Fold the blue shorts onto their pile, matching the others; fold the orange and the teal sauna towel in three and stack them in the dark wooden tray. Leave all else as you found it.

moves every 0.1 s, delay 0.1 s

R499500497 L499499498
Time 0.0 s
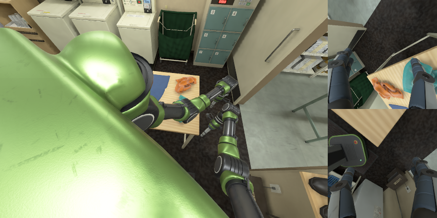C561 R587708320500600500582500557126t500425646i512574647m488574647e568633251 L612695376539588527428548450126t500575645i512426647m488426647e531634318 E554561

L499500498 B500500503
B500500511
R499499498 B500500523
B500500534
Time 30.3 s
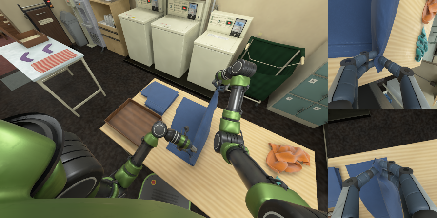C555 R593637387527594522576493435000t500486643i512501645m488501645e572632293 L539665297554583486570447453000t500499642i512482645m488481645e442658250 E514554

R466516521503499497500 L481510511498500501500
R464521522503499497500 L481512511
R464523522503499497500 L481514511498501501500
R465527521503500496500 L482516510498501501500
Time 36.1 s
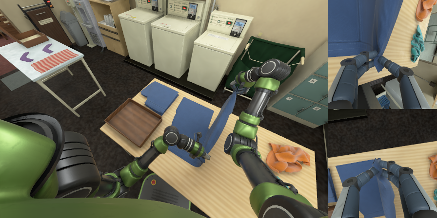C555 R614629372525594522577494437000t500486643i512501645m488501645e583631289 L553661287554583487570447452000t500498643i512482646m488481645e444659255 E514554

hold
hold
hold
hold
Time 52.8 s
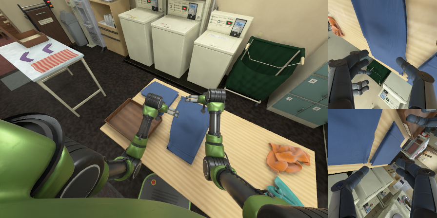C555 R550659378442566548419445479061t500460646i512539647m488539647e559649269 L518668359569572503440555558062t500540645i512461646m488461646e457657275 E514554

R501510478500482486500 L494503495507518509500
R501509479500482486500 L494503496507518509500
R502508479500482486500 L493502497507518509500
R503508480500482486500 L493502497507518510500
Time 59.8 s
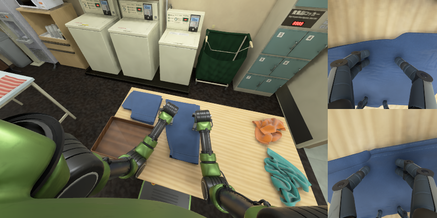C555 R564697352500600499468499405055t500463646i512536647m488536647e560656249 L518697365500600498522502598055t500537645i512464646m488464646e467656277 E514554

Rt500505500i500495500m500495500 Lt500495500i500505500m500505500
Rt500505500i500495500m500495500 Lt500495500i500505500m500505500
Rt500505500i500495500m500495500 Lt500495500i500505500m500505500
Rt500506500i500494500m500495500 Lt500495500i500505500m500505500
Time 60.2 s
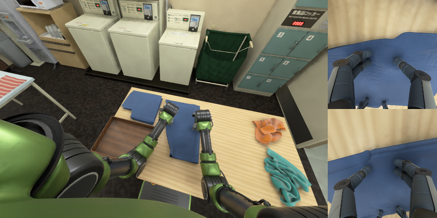C555 R564697352499600498468498405048t500467646i512532647m488532647e560656250 L518697365499600498522502598047t500533646i512469647m488468647e468656277 E514554

Rt500506500i500494500m500495500 Lt500495500i500505500m500505500
Rt500506500i500494500m500495500 Lt500495500i500505500m500505500
Rt500506500i500494500m500494500 Lt500494500i500505500m500505500
Rt500506500i500494500m500494500 Lt500494500i500505500m500505500
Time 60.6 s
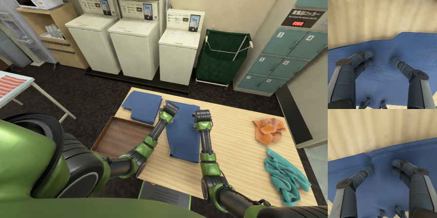C555 R564697352499600498468498405038t500472646i512528647m488527647e560656250 L518697365499600498522502598038t500528646i512473647m488473647e468656277 E514554

R501502498t500506500i500493500m500494500 Lt500494500i500505500m500505500
Rt500506499i500493499m500494499 Lt500494500i500505500m500505500
Rt500506499i500493499m500494499 Lt500494500i500505500m500506500
Rt500506499i500493499m500494499 Lt500494500i500506500m500505500
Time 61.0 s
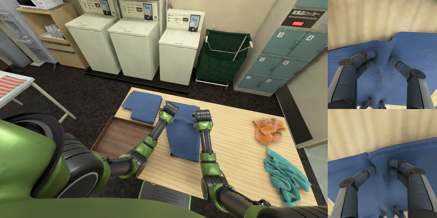C555 R564697352499600498468498405028t500477646i512522647m488522647e560656250 L518697365499600498522502598028t500523646i512478647m488477647e468656277 E514554

Rt500505500m500495500 Lt500494500i500506500m500506500
Rt500505500i500494500m500495500 Lt500493500i500506500m500506500
Rt500501500i500494500m500495500 Lt500493499i500506499m500506499
Ri500494500m500494500 Lt500497499i500507499m500507499
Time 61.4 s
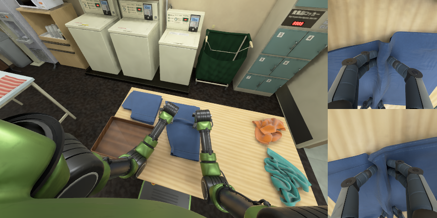C555 R564697352499600498468498405020t500481646i512518647m488518647e560656250 L518697365499600498522502598019t500518647i512483647m488482647e468656277 E514554

Rt500500499i500493499 Li500507499m500507499
Ri500493499m500494500
Ri500493499m500493499 Li500506500m500506500
Rt500501500i500493499m500493499 Li500506499
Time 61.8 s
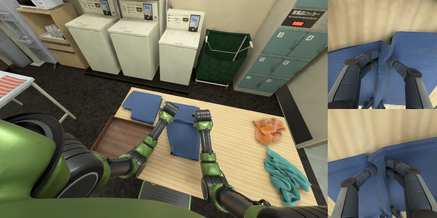C555 R564697352499600498468498405017t500480645i512513647m488514647e560656250 L519697365499600498522502598013t500517646i512487647m488487647e468656277 E514554

Rt500500501i500493499m500493499 Li500507499m500506499
Rt500501500i500493499m500493499 Li500508499m500507499
Rt500501500i500493499 Lm500507499
Ri500493499m500493499 Li500502499m500507499
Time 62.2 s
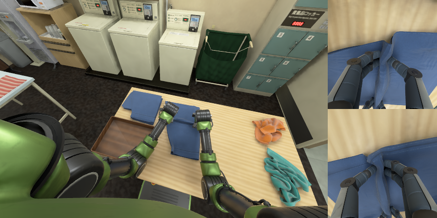C555 R564697352499600498468498405013t500479646i512509647m488509647e560656250 L519697365499600498522502598011t500518646i512490648m488490647e468656277 E514554

Ri500493499m500493499 Lm500508499
Ri500498499m500493499 Lt500492497i500507497m500506497
R502500499t500505499i500495498m500496498 L500500499t500484493i500514494m500512494
R502497499t500514495i500488495m500489495 L500497499t500476489i500520491m500518490
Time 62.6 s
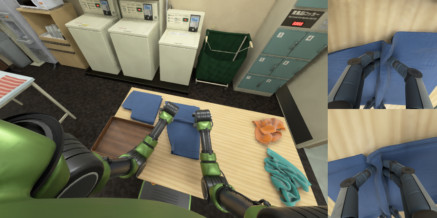C555 R564697352499600498468498405011t500478646i512507648m488506648e560656250 L519697365499600498522502598009t500518646i512491647m488492648e468656277 E514554

R502492499501500499500t500522491i500483491m500484491 L500492498501500500500t500477489i500519491m500518491
R502486498t500523489i500482490m500482490 L499486498
R501480497502500499500i500483491m500483491 L499480497502500500500m500516492
R501476497 L499476497502500500500
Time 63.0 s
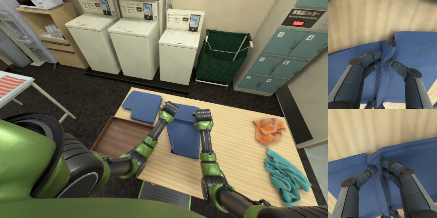C555 R564694352500600498468498405004t500483644i512503646m488504646e560656249 L518694364499600498522502598003t500514645i512494646m488495646e467656276 E514554

R501475496502500500500t500520491 L499475497502500499500
R501474497503501499500 L499474497503499499500
R502473497 L499474497
R502473496503501499500 L499473497503499500500
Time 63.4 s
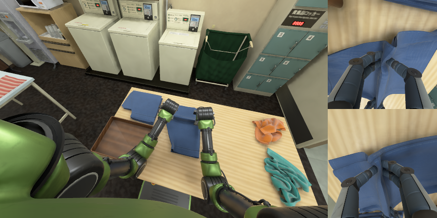C555 R564686351500600501468501405003t500483644i512503646m488504646e560656249 L518686364501600501522499598003t500514645i512494646m488495646e467656276 E514554

R502473496 L499473497503499500500
R501474496503501499500 L499474497
R501475497 L499476497502499500500
R501478497 L499478498502499500500
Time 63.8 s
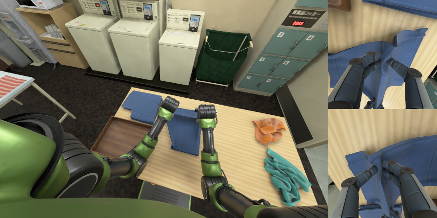C555 R564677350501600504467504406003t500483644i512503646m488504646e560656250 L518677363501600504521496598003t500514645i512494646m488495646e468655277 E514554

R502482497502500500500 L500482498
R502486498 L500486498502500500500
L500491499
R502496498
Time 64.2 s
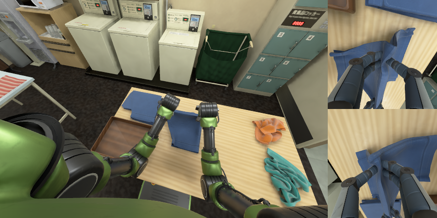C555 R564670350501600506467507406003t500483644i512503646m488504646e559656251 L517670363502600506520494598003t500515645i512494646m488495646e469655278 E514554

hold
L500500499
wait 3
R502495498501501499500 L500495499501499500500
R502490498 L499490498
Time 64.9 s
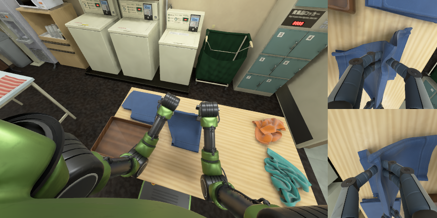C555 R564669350501600507467507406003t500483644i512503646m488504646e559656252 L517669363502600507520493598003t500515645i512494646m488495646e469655278 E514554

R502481497502501499500 L499482497502499499500
R502475497503501499500 L499475497503499499500
R502468496504501499500 L500468497504499499500
R502463496505501499500 L500463496505498499500
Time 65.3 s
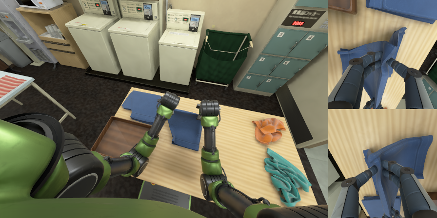C555 R563664349502600509467509406003t500483644i512503646m488504646e559655253 L517664362503600509519491598003t500515645i512494646m488495646e470655279 E514554

R502460496505501499500 L500460496505498499500
R501459495505501499500 L499458497505498499500
R501458496505501499500 L499458497505498499500
R501458496505501498500 L499458497505498499500
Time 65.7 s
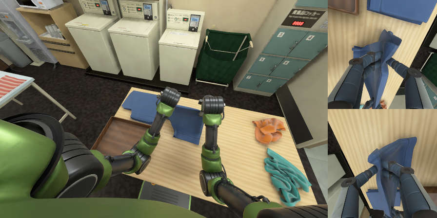C555 R563651349504599514466515407003t500483644i512503646m488504646e559654257 L517651361504599514517485597003t500515645i512494646m488495646e473653282 E514554

R502458496506501498500 L499459496506498499500
R502459496506501498500 L500458497506498498500
R502458496506501499500 L500458497506498498500
R502459496506501499500 L499459497506498498500
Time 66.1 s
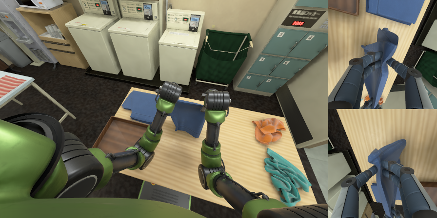C555 R563636348506598521466521409003t500483644i512503646m488504646e558652263 L517636361506598521515479597003t500515645i512494646m488495646e477651286 E514554

R502462496506501499500 L499462497506499499500
R502467496505501499500 L499467497505499499500
R502474497504501499500 L500473497504499499500
R502480497503501499500 L500480498
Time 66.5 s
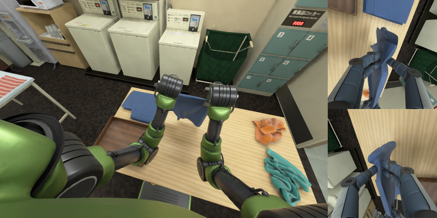C555 R563623347507596527465528410003t500483644i512503646m488504646e557648270 L517623360508596527513472595003t500515645i512494646m488495646e482647291 E514554

R502488498 L500488499502499500500
R502494498
hold
hold
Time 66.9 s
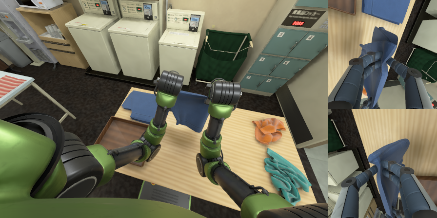C555 R563618347508595529465530411003t500483644i512503646m488504646e556647274 L517618360508595529512470595003t500515645i512494646m488495646e485645293 E514554

hold
hold
B501503503
B502514510
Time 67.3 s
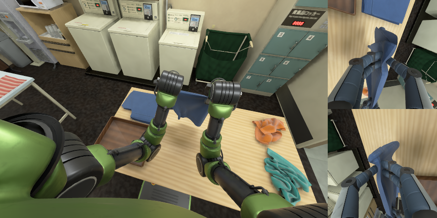C555 R563618347508595529465530411003t500483644i512503646m488504646e556647274 L517618360508595529512470595003t500515645i512494646m488495646e485645293 E514554

B504528519
L494500501 B505542527
B507551534
B508556538
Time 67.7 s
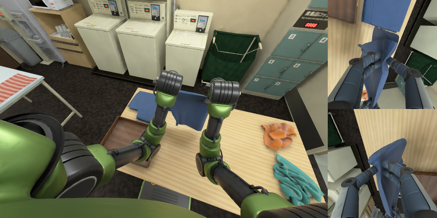C555 R561618348507595530465530411003t500483644i512503646m488504646e553646275 L515618361508595530512470594003t500515645i512494646m488495646e481646295 E514554

B508555538
B506550534
B505540528
B504527520
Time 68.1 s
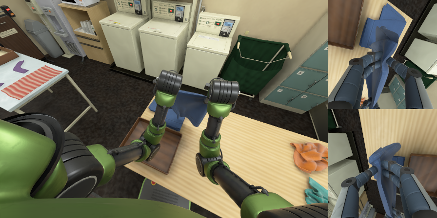C555 R562618349508595529465530411003t500483644i512503646m488504646e556646276 L516618361509595529512470595003t500515645i512494646m488495646e484645295 E514554

B502513510
hold
hold
hold
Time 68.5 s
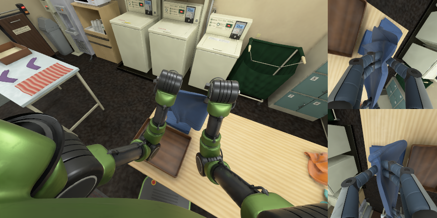C555 R563618349508595529465530411003t500483644i512503646m488504646e556646276 L516618362509595529512470595003t500515645i512494646m488495646e484645296 E514554

hold
hold
hold
hold
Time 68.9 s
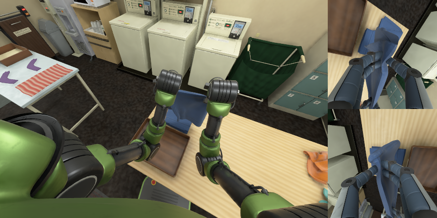C554 R562618350508595529465530411003t500483644i512503646m488504646e554646277 L515618363508595530512470594003t500515645i512494646m488495646e482645297 E514554

hold
hold
hold
hold
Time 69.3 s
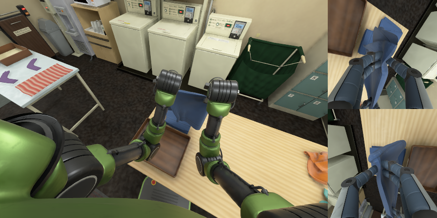C554 R562618350508595529465530411003t500483644i512503646m488504646e554646277 L515618363508595530512470594003t500515645i512494646m488495646e482645297 E514554

hold
R499499499 L499499499500500500500
hold
hold
